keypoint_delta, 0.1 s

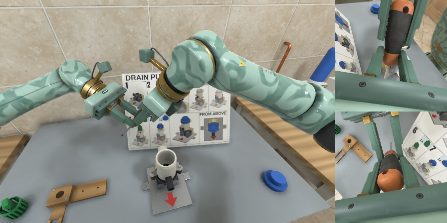R -67 248 292, -57 79 23, 38 1 92, 33. L -93 270 303, 82 46 -35, -39 -1 -92, 27. Base. Head 8 39. Camera 486, 0 63 78, 100 0 0

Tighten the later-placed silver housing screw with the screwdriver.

R500500500504499509496499491 L500500500510500525490500475 B500500500
